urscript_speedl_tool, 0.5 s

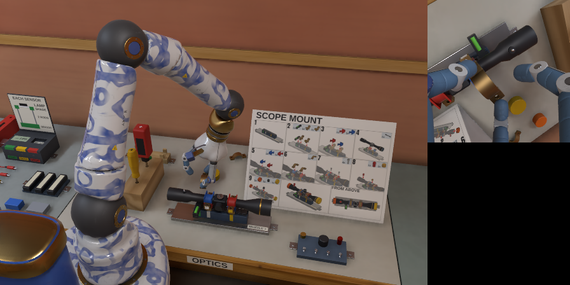R -59 743 905, -33 94 7, -30 -18 94, 49, tips 0 -35 146, 23 13 144, -29 20 146. Base. Camera 915, -2 57 82, 100 3 0

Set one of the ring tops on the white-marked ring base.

speedl(in_tool([-0.032, -0.012, 0.059, -0.04, 0.00, 0.10]), a=5)
rq_move(193)
set_thumb([0.000, 0.000, 0.000])
set_index([0.000, 0.000, 0.000])
set_middle([0.000, 0.000, 0.000])
set_base([0.000, 0.000, 0.000])
